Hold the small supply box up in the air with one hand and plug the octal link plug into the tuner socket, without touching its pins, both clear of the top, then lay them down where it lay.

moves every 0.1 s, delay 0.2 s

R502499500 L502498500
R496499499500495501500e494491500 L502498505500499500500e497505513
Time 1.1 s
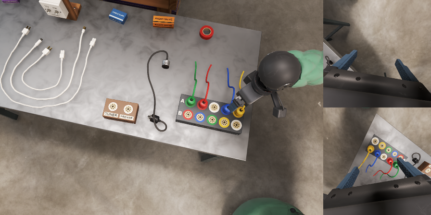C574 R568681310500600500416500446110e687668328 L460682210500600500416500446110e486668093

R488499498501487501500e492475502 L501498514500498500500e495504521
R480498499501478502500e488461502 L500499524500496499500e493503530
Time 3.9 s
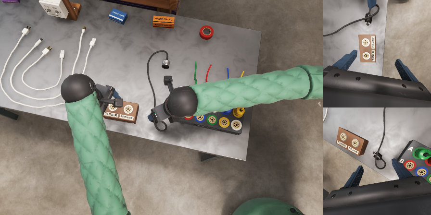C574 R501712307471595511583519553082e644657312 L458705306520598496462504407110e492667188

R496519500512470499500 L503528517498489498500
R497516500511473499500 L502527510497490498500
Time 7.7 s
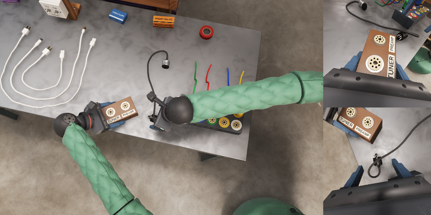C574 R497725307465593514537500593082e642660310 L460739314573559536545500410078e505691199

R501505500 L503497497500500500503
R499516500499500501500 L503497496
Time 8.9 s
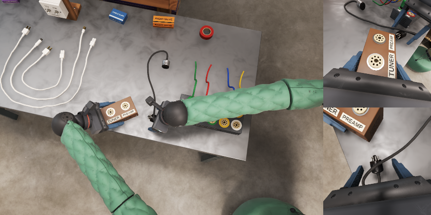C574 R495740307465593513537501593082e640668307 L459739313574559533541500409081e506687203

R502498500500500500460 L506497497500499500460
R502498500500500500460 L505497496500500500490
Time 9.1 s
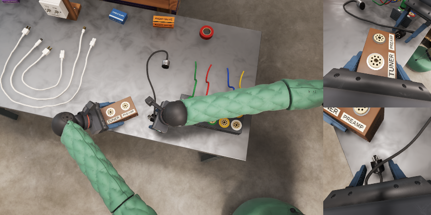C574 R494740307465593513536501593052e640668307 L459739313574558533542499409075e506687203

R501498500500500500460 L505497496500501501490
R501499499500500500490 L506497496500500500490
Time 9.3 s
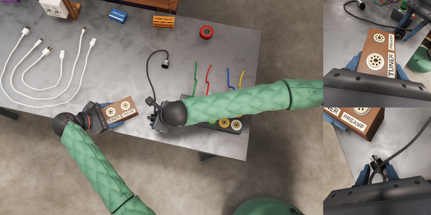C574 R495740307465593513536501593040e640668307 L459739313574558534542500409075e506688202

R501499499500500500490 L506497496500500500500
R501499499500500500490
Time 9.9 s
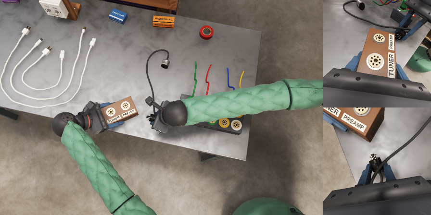C574 R495740307464593513536501593032e640668307 L459739313574559534542500409075e506688202

hold
hold
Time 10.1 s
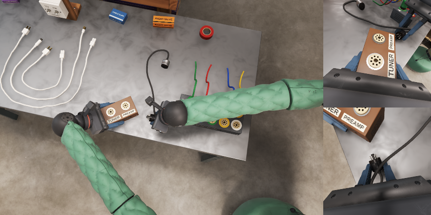C574 R494740307465593513536501593032e640668307 L459739313574559534542500409075e506688202

hold
R501486500499501500500 L504488497
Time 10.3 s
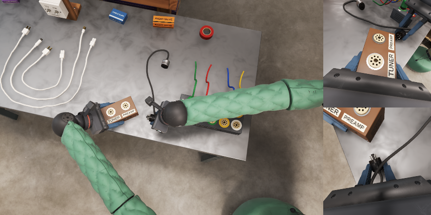C574 R494740307465593513536501593032e640668307 L459739313574559534542500409075e506688202

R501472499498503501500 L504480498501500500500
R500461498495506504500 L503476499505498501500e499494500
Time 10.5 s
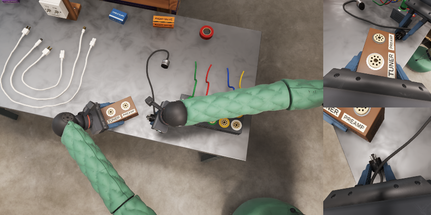C574 R495740307465593513536501593032e640668307 L459739313574559534542500409075e506688202

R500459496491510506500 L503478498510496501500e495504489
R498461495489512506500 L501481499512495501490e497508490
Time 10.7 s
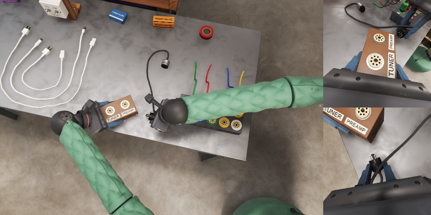C574 R494733307464592512539504592032e640666308 L459735314573559534542501409076e505688201

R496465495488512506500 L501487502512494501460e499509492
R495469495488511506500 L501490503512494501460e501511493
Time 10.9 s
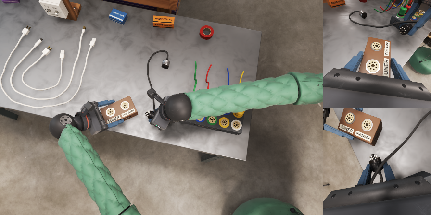C574 R494724306460591508547513588032e642664310 L459730313571557541545509411078e502691193

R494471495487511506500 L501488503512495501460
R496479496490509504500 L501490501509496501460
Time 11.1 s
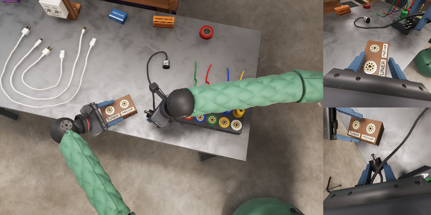C574 R493717305457590503554523581032e643663311 L459728314569553549548517414068e500695187

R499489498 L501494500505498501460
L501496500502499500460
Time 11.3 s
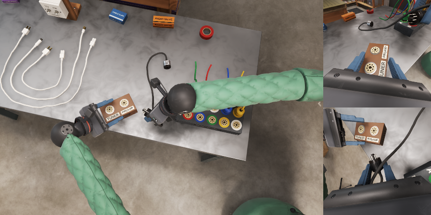C574 R491711304454589498559532574032e644663311 L459726315566550556551524417066e500698183

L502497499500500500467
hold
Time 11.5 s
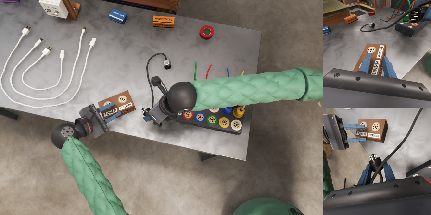C574 R491710304453588498560534572032e644663311 L459725315566549558551527419022e500700181

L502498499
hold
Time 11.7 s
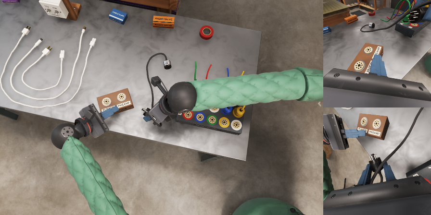C574 R491710304453588498560534572032e644663311 L459725315566549557551527418000e500700181

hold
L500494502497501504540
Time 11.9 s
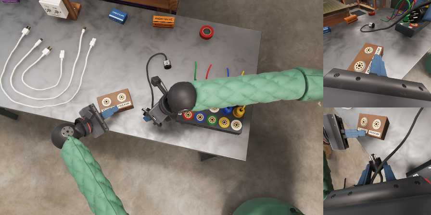C574 R491710304453588498560534572032e644663311 L459725315566549557551527418000e500700181

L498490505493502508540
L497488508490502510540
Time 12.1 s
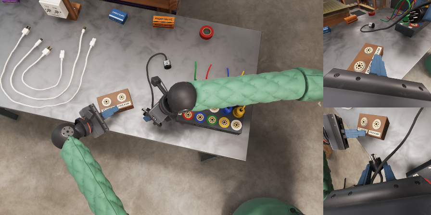C574 R491710304453588498560534572032e644663311 L459725315565550557551526418000e500700181

L497490508488503512540
L497491508487504513540
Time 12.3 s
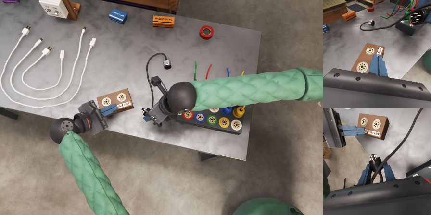C574 R491710304453588498560534572032e644663311 L458723316563558552548524416013e499696183

L496492507487503513540
L496496504487503513540
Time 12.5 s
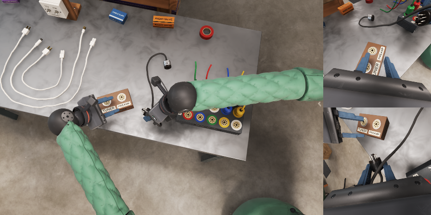C574 R491710304453588498560534572032e644663311 L457721319559568545543520412052e499690188

L497498503487504513528
L498501502488503513500
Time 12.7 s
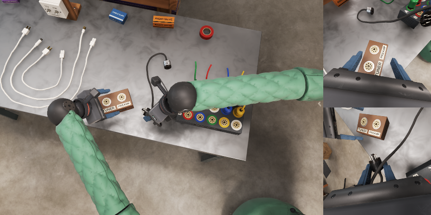C574 R491710304453588498560534572032e644663311 L455721320553577536540515410092e499684193

L498503501488503513500
L498509500489503511500
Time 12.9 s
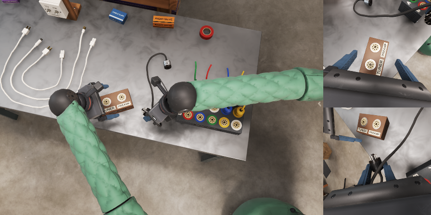C574 R491710304453588498560534572032e644663311 L454721321546585527536510407110e500678199

L499514501490503509500
L501519500494502506500
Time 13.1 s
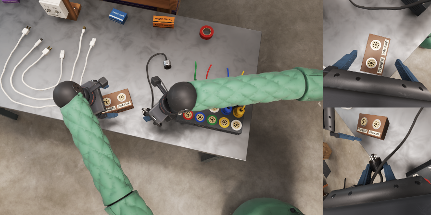C574 R491710304453588498560534572032e644663311 L453723321539590518533504406110e502675203

L503521499
L502523497
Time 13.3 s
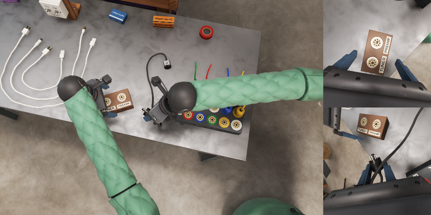C574 R491710304453588498560534572032e644663311 L453727322534593511531500405110e505672208

R501497499 L504521498500500500467
R502497499 L505517497
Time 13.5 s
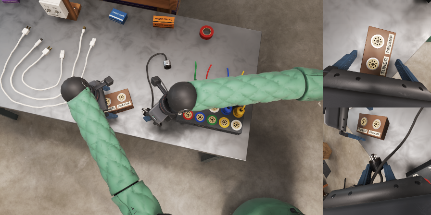C574 R491710304453588498560534572032e644663311 L452732322533594510531500405110e506673210

L506511497
L506505493502498499500
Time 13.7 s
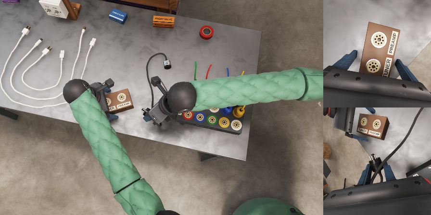C574 R491710304453588498560534572032e644663311 L452737322533594510530499405106e508675212

L509499490503496495500
L509497486503494491500
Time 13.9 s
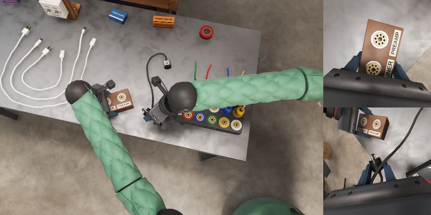C574 R491710304453588498560534572032e644663311 L452739322533594510531499405077e509676213

L512497487504494487500e502504499
R502498500 L512497488506495485500e503505502
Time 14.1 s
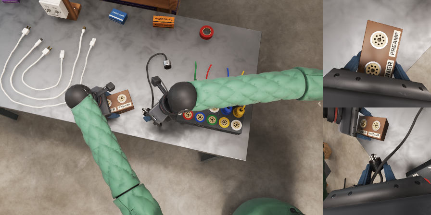C574 R491710304453588498560534572032e644663311 L454740320537592514534500406077e506679208

L510497489506496484500
L509497491506496484500
